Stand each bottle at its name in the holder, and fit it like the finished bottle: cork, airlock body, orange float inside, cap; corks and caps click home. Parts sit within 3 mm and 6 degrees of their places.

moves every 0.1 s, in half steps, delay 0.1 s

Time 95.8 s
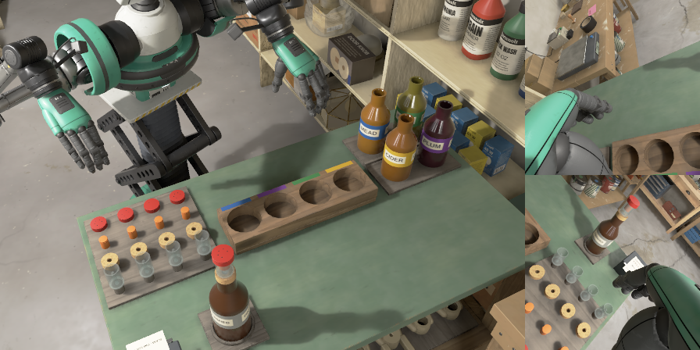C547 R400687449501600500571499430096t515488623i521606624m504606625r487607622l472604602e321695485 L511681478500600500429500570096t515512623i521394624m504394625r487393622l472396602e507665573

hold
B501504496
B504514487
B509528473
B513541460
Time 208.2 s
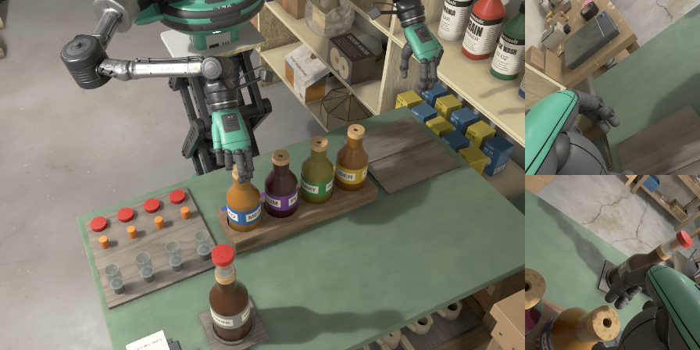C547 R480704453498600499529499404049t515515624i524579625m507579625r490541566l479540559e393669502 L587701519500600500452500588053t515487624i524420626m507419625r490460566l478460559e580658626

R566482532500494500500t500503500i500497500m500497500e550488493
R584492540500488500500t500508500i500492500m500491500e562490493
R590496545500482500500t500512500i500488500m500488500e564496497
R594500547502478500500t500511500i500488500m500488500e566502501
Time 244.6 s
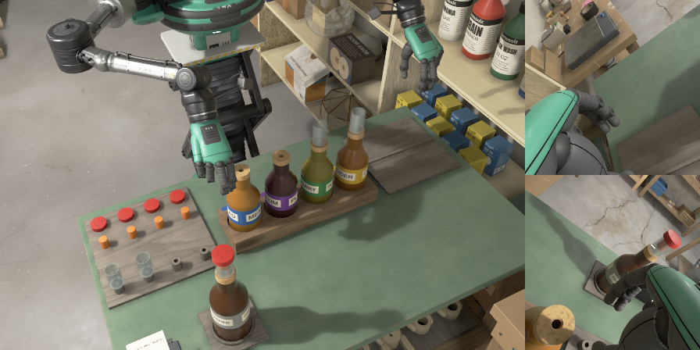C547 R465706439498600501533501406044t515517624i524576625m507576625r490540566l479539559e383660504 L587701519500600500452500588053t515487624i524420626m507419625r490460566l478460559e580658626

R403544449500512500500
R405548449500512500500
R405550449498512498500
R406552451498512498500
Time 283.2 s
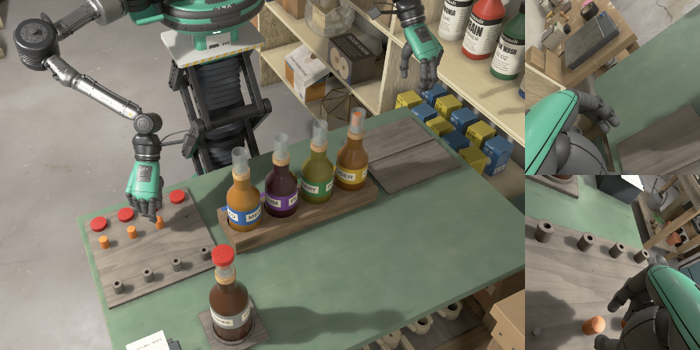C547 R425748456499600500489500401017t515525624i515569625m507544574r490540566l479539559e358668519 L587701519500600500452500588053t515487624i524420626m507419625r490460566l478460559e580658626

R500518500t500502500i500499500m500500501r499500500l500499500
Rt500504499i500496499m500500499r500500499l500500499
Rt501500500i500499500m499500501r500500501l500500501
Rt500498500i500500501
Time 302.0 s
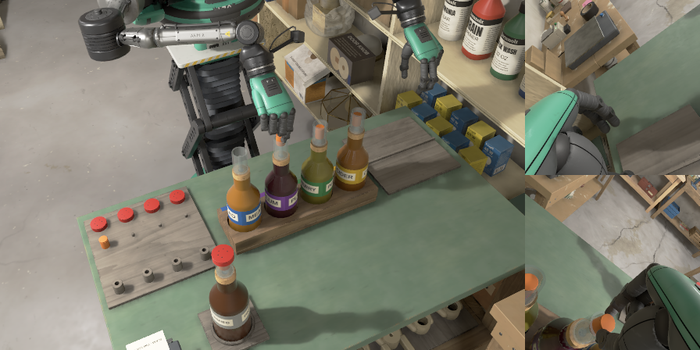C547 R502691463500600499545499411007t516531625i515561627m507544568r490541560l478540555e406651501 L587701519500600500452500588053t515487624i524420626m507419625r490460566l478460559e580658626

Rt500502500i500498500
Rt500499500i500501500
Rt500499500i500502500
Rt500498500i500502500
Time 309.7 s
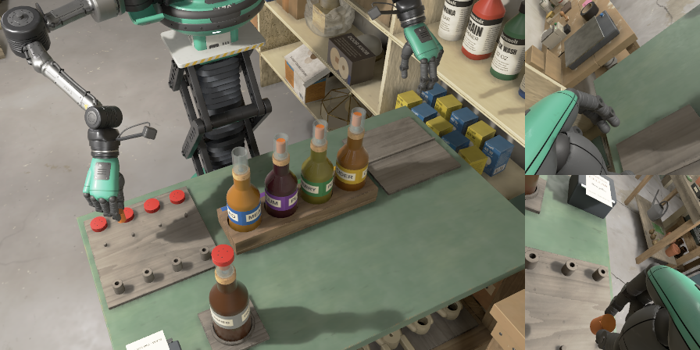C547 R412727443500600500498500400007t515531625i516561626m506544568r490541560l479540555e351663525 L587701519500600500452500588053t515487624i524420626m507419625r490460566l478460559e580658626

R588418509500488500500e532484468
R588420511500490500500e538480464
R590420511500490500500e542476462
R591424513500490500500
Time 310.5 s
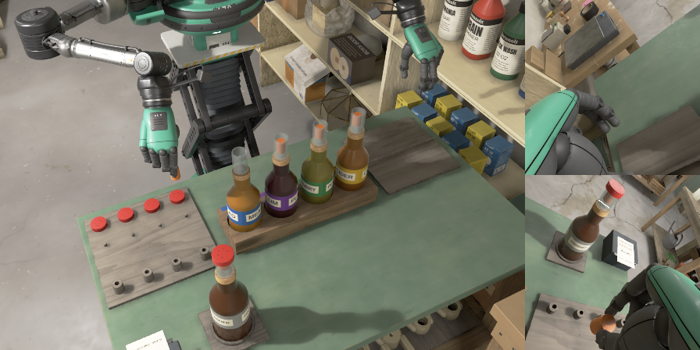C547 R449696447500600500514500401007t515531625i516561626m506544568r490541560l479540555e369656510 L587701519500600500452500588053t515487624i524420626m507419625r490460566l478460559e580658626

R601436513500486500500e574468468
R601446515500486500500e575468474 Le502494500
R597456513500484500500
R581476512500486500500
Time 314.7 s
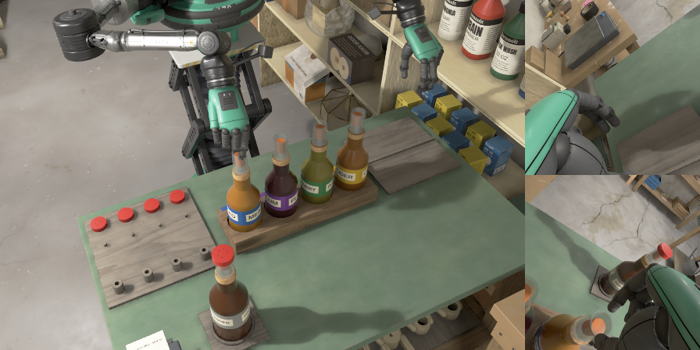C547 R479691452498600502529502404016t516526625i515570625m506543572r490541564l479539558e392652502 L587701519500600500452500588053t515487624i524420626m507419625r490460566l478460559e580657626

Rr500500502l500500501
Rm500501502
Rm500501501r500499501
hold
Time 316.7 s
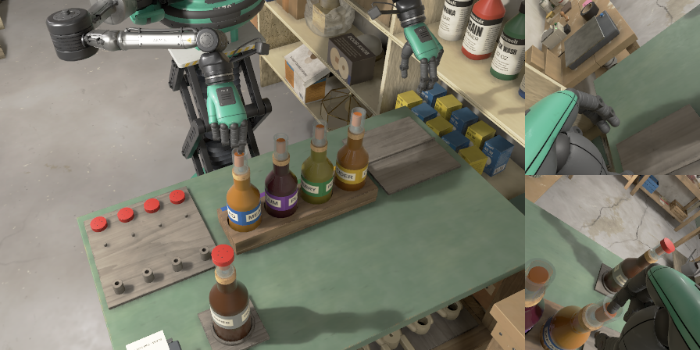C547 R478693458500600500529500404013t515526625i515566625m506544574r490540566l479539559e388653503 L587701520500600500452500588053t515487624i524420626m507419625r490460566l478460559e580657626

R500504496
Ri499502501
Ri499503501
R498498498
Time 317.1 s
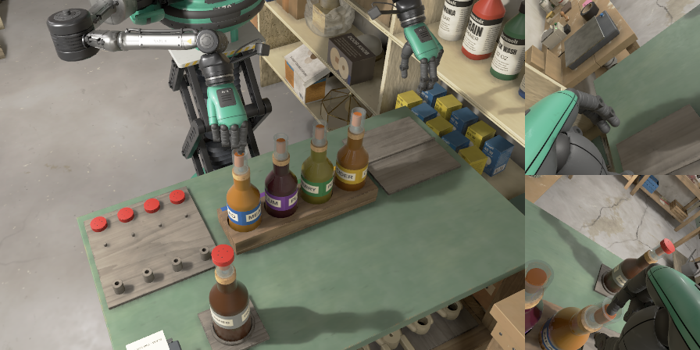C547 R478693457500600500529500404013t515526625i515565625m506544574r490540566l479539559e388653503 L587701520500600500452500588053t515487624i524420626m507419625r490460566l478460559e580657626

R498492498i499504501
R500484496i499504501
R502478496i500501500
R503482488i500499500
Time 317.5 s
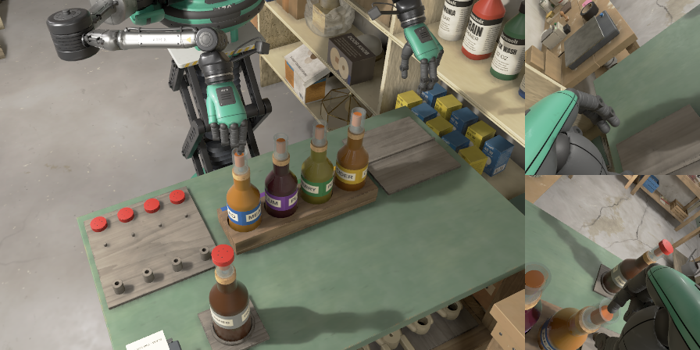C547 R478691457500600500529500404015t515526625i515569626m506544574r490540566l479539559e389652503 L587701519500600500452500588053t515487624i524420626m507419625r490460566l478460559e580657626

R503490478
R505498476
R505500482
R503500490
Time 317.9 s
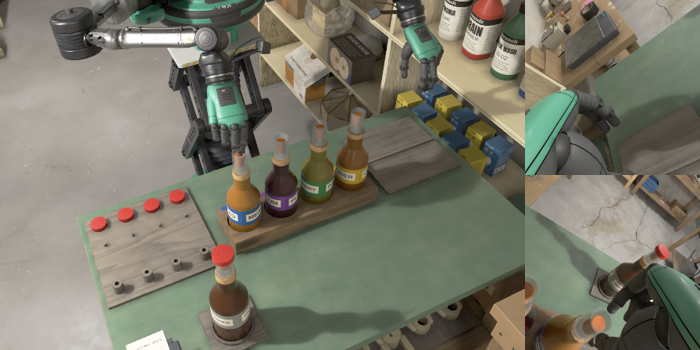C547 R479690453500600500529501404014t515526625i515568626m506544574r490540566l479539559e391652502 L587701519500600500452500588053t515487624i524420626m507419625r490460566l478460559e580657626

hold
hold
hold
R498484500
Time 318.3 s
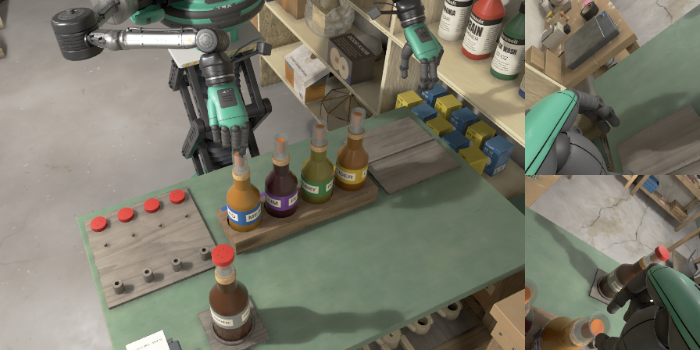C547 R479690452500600500529500404014t515526625i515568626m506544574r490540566l479539559e391652502 L587701519500600500452500588053t515487624i524420626m507419625r490460566l478460559e580657626

R500468500
R500458500
R500462500e506478502
R500474500 Le498508500
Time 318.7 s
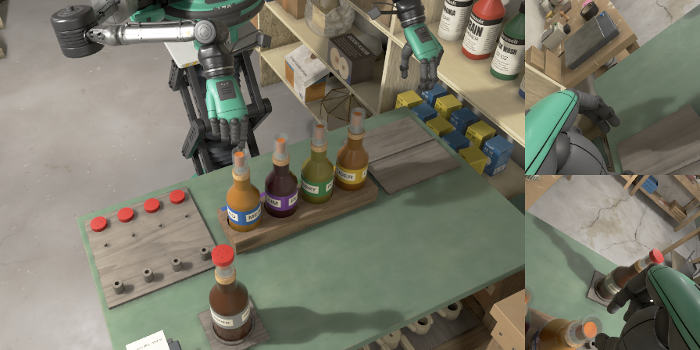C547 R479683452500600500529500404014t515526625i515568626m506544574r490540566l479539559e392649503 L587701519500600500452500588053t515487624i524420626m507419625r490460566l478460559e580657626

hold
hold
R500498500
hold
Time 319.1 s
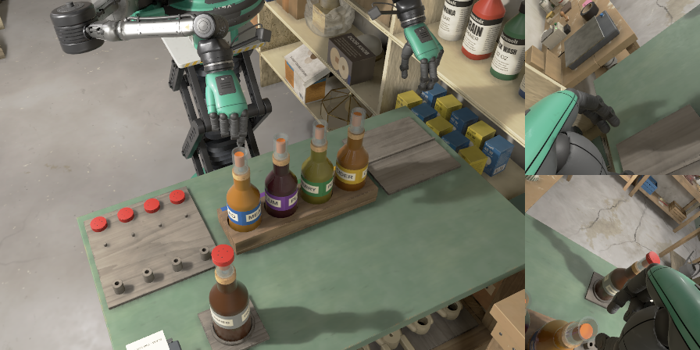C547 R479682452500600500529500404014t515526625i515568626m506544574r490540566l479539559e392648503 L587701519500600500452500588053t515487624i524420626m507419625r490460566l478460559e580658626

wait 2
R500500500t500496501i500505501m500500504
Rt500484502i501517502m499505523
Rt500471500i504529500m498528544
Rt500467498i508531498m498548545
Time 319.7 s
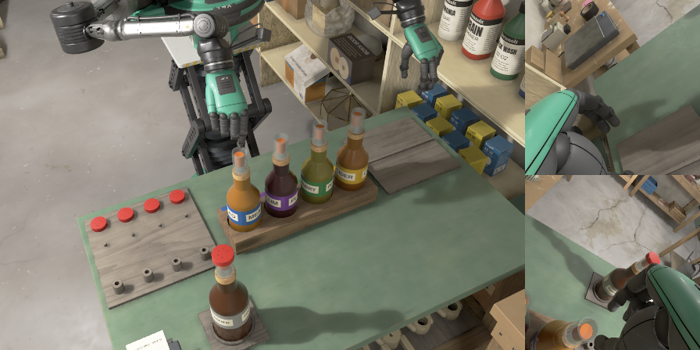C547 R479682452500600500529500404029t515517626i515579628m506545589r490540566l479539559e392648503 L587701519500600500452500588053t515487624i524420626m507419625r490460566l478460559e580658626

Rt501476497i506522497m499556527
Ri505511497m503536507
Rt500495499i502503499m502519500
hold
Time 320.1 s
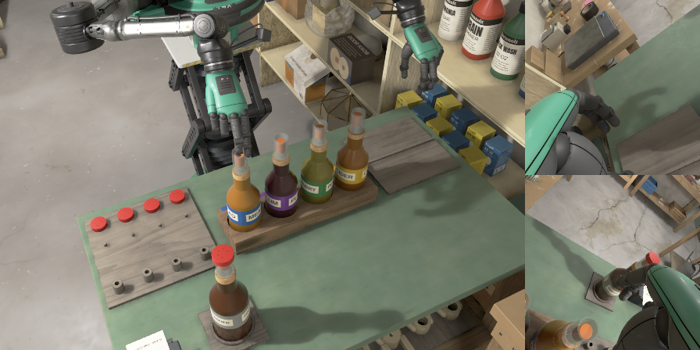C547 R479682452500600500529500404096t515489623i523604625m505601625r490540566l479539559e392648503 L587701519500600500452500588053t515487624i524420626m507419625r490460566l478460559e580658626

R498500500t500502500i501498500m500496500
R488506501500502500500t500508501i501493500m500488500
R476514505500506500500t500513501i501491500
R453532512500514500500t500515501i500493499m500488500
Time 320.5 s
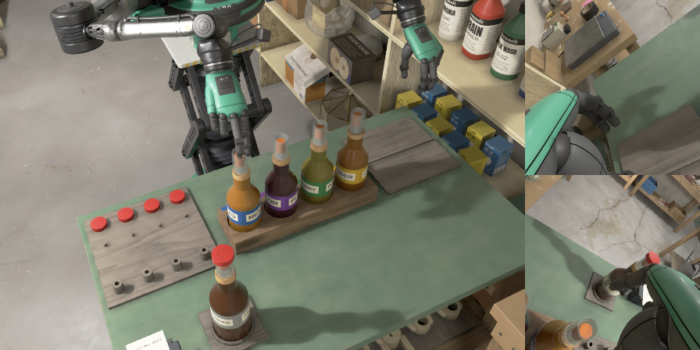C547 R479682452500600500528500404093t515491624i524599626m506599625r490540566l479539559e391648503 L587701519500600500452500588053t515487624i524420626m507419625r490460566l478460559e580658626

R437550519500518500500t500513500i500492499m500488500
R427570526500520500500t500513500i500490500m500488500
R426578532500518500500t500506500i500489500m500495500
R428584536500516500500t500505500i500495500m500495500e435524525
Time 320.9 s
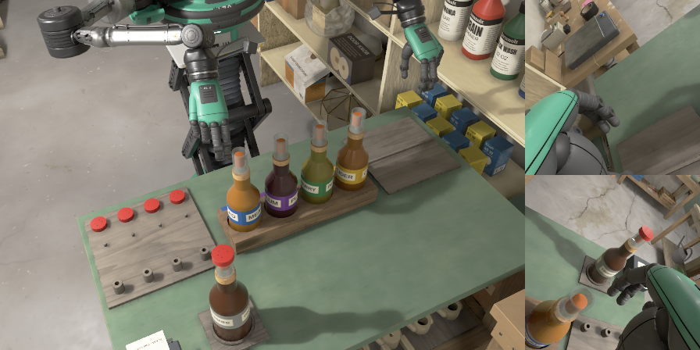C547 R466693456500600500516500401059t515510624i524585626m506583625r490540566l479539559e378654506 L587701519500600500452500588053t515487624i524420626m507419625r490460566l478460559e580658626

R434588541502514500500t500503500i500496500
R438590541502514500500t500504500i500497500
R440592541502514502500
R442594539500514502500t500501500
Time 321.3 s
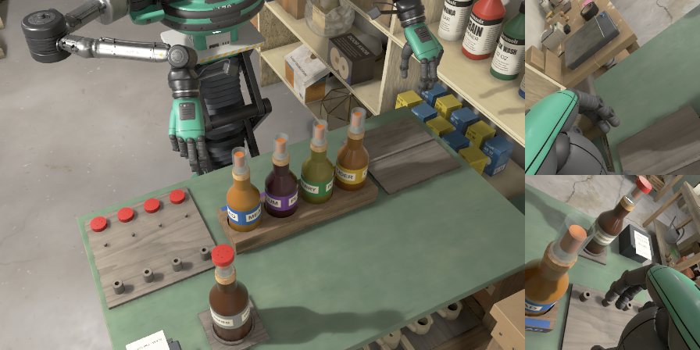C547 R453711464500600500506500400050t515514624i524580626m506579625r490540566l479539559e367660512 L587701519500600500452500588053t515487624i524420626m507419625r490460566l478460559e580658626

R444596539500514500500
R448596539500514500500
R450596537500512500500
R454594534500512500500e483518515
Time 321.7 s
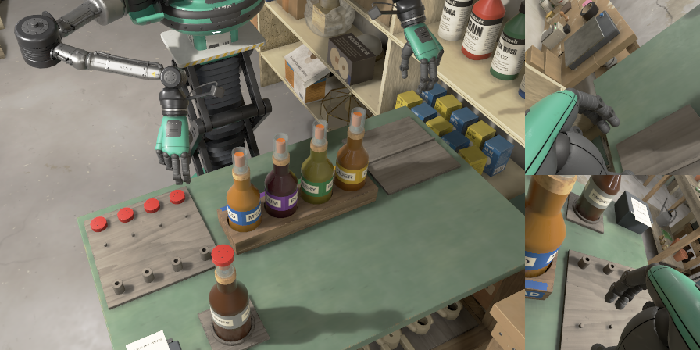C547 R442730472500600500496500400049t515514624i524579626m506579625r490540566l479539559e360666517 L587701519500600500452500588053t515487624i524420626m507419625r490460566l478460559e580658626

R460586530500510500500
R473564523500508500500
R483542515
R492518506
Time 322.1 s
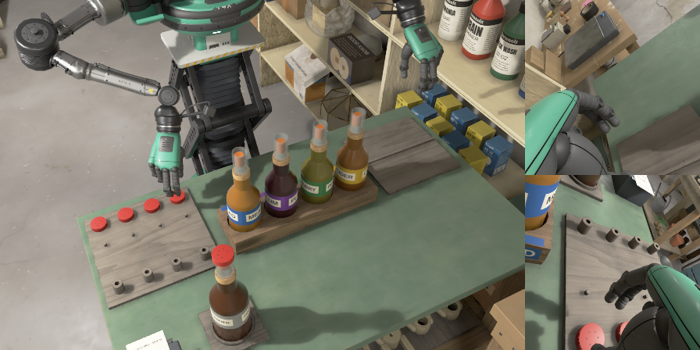C547 R435746477500600500490500401049t515514624i524579626m506579625r490540566l479539559e358668519 L587701519500600500452500588053t515487624i524420626m507419625r490460566l478460559e580658626

R496504502500502502500
hold
hold
hold
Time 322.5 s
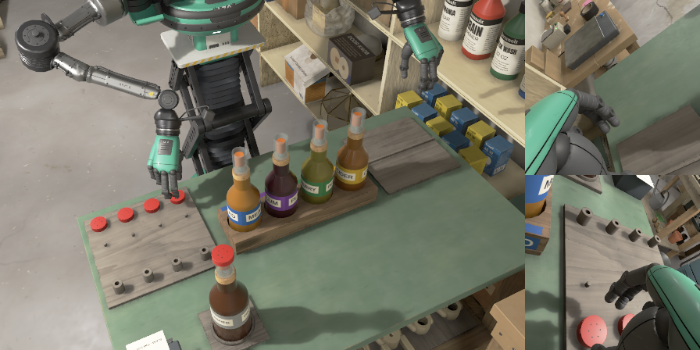C547 R434747478499600500489500401049t515514624i524579626m506579625r490540566l479539559e358669519 L587701519500600500452500588053t515487624i524420626m507419625r490460566l478460559e580658626

hold
R498512502
R496524504
R494538506
R494540504t500502500i500498500m500498500
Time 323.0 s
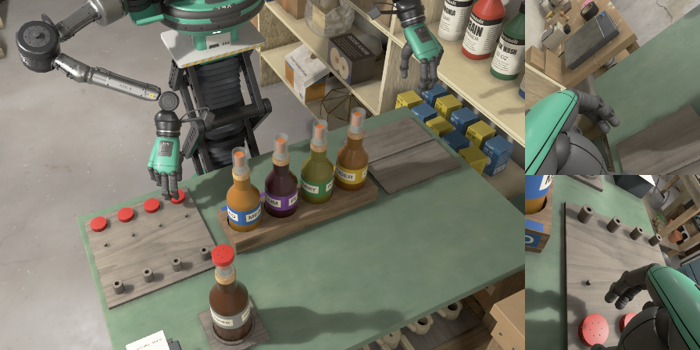C547 R434750478499600500489500401049t515514624i524579626m506579625r490540566l479539559e359670518 L587701519500600500452500588053t515487624i524420626m507419625r490460566l478460559e580658626

R496538502t500504500
R498526500t500502500
Rt500503500i500498500m500498500
Rt499500500i500500499m501499500
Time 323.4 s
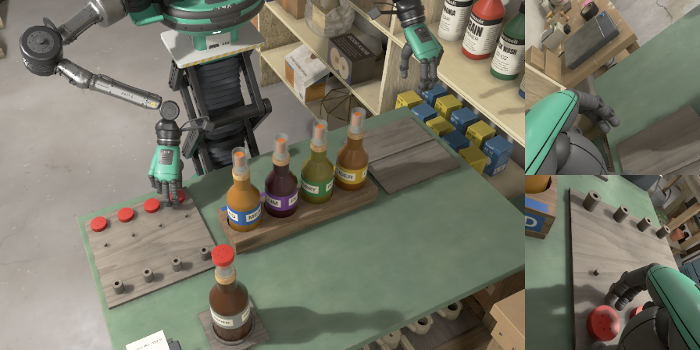C547 R433757479499600500489500401045t515517624i524577626m506577625r490540566l479539559e360672518 L587701519500600500452500588053t515487624i524420626m507419625r490460566l478460559e580658626

Ri500500499
Rt500504500i500495500m500495500
R500500500i500496501
Rt500505500i500496501m500495500
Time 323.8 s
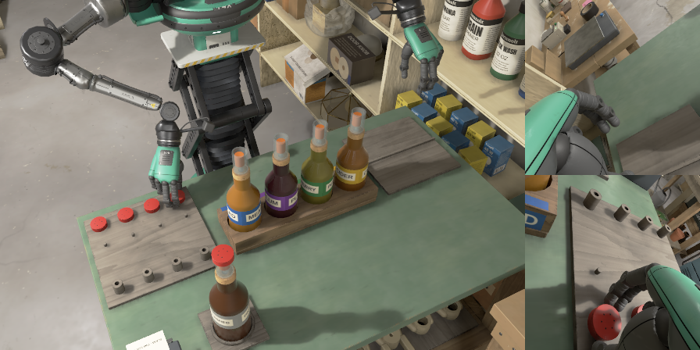C547 R433757479499600500489500401038t515520624i524573625m506573625r490540566l479539559e360672518 L587701519500600500452500588053t515487624i524420626m507419625r490460566l478460559e580658626

Rt500504500i500495500m500495500
Rt500501500i500498500m500499500
Rt500506499i500496499m500497499r500500499
Rt501512498i499495499m500496498r500500497l501500497
Rt501514497i499494498m500494498
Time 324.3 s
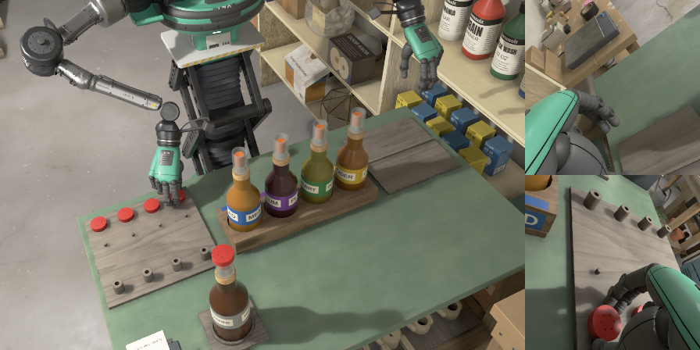C547 R433757479499600500489500401035t515521625i524571626m506571625r490540565l479539559e360672518 L587701519500600500452500588053t515487624i524420626m507419625r490460566l478460559e580658626

Rm500495498r500500497
Rt501514497i499492498m500493498r500500497l501501497
hold
Ri499492499r500500497
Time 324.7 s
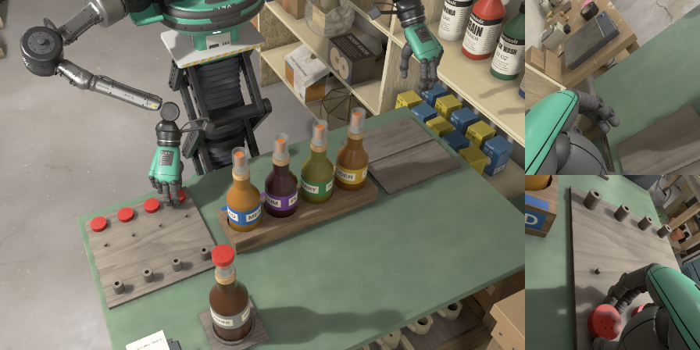C547 R433757479499600500489500401034t515522624i524571625m506570625r490540561l479540555e360672518 L587701519500600500452500588053t515487624i524420626m507419625r490460566l478460559e580658626

Rr500500497l500500498
R500498500
R504490500500498500500
R510478503500496500500r500501498l500501498
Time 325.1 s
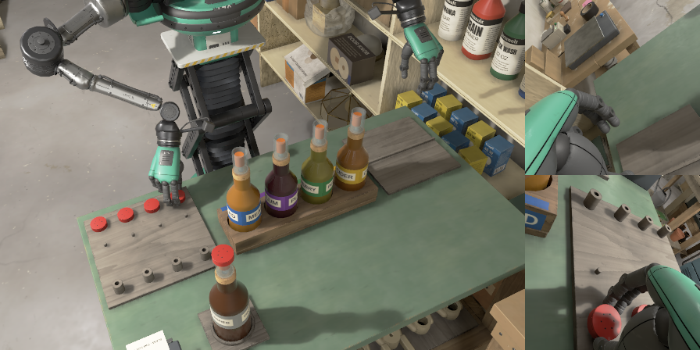C547 R433757479499600500489500401034t515522624i524571626m506570625r490540558l479540553e360672518 L587701519500600500452500588053t515487624i524420626m507419625r490460566l478460559e580658626

R526456503500492498500
R542438506500488500500
R558422509500484500500r499501499l500501499e519478483
R571416512500482500500
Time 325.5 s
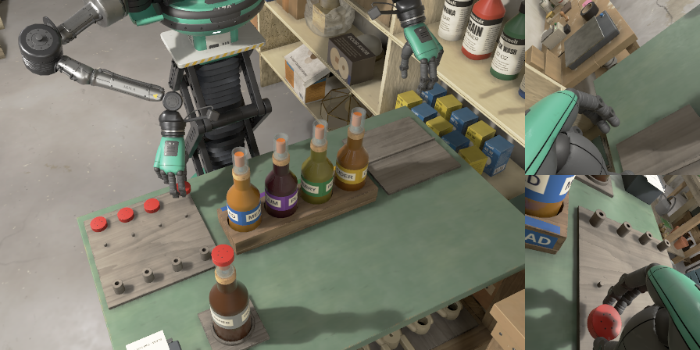C547 R441746480500600500497500400034t515522624i524571626m506570625r490541557l479541551e361669516 L587701519500600500452500588053t515487624i524420626m507419625r490460566l478460559e580658626

R580416510502480500500
R582420510502480500500r500502500
R584420510500480500500
R584420510500480500500e554474469
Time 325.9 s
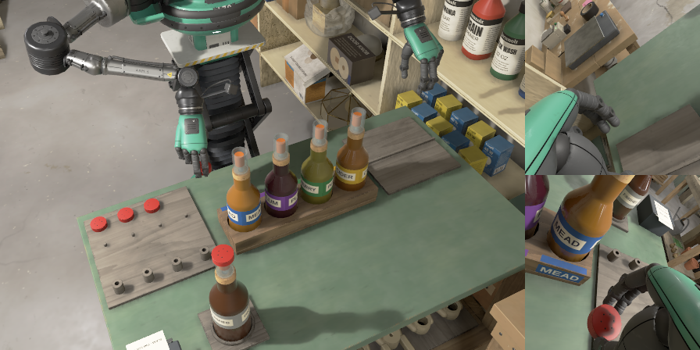C547 R457729482500600500510500401034t515522624i524571626m506570625r490542556l478542551e370665510 L587701519500600500452500588053t515487624i524420626m507419625r490460566l478460559e580658626

R586424509500482500500e560472469
R588426509500482500500e566472471
R592428509500482498500e573472474
R592430509500482498500e575472478
